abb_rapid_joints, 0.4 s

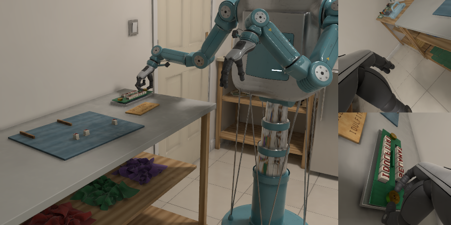R joints -5 30 82 67 46 -81 -68, 144 -708 875, -1 0 -100, 97 -26 -1, 13, tips 17 27 107, 18 66 107, 7 45 64. L joints 47 6 -41 113 10 -115 44, 469 56 1106, 0 0 -100, -100 0 0, 96, tips 15 12 123, 21 -106 124, 4 -106 125. Torso joints 416. Base. Camera 1576 752 1406, -71 -63 -31, -67 75 0
T_ROB_R: MoveAbsJ [-5.3,30.4,82.0,66.5,45.9,-80.9,-67.9], vmax, fine, tool0;
T_ROB_R: g_MoveTo 13.4;
T_ROB_R: Set_thumb [16.5,26.9,106.8];
T_ROB_R: Set_index [18.0,66.0,106.9];
T_ROB_R: Set_middle [6.6,44.7,63.8];
T_ROB_L: MoveAbsJ [47.1,5.9,-40.7,113.4,9.9,-114.6,44.5], vmax, fine, tool0;
T_ROB_L: g_MoveTo 96.0;
T_ROB_L: Set_thumb [15.2,12.0,123.1];
T_ROB_L: Set_index [21.2,-105.7,124.2];
T_ROB_L: Set_middle [4.1,-106.2,125.3];
Set_torso [416.1];
Set_base [0.0,0.0,0.0];

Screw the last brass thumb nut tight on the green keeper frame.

T_ROB_R: MoveAbsJ [-6.7,36.2,80.4,57.2,51.9,-84.5,-79.8], vmax, fine, tool0;
T_ROB_R: g_MoveTo 12.7;
T_ROB_R: Set_thumb [16.5,27.6,106.6];
T_ROB_R: Set_index [17.9,66.1,106.9];
T_ROB_R: Set_middle [6.6,43.7,68.3];
T_ROB_L: MoveAbsJ [47.1,5.8,-40.8,113.4,9.8,-114.6,44.5], vmax, fine, tool0;
Set_base [0.1,0.0,0.0];
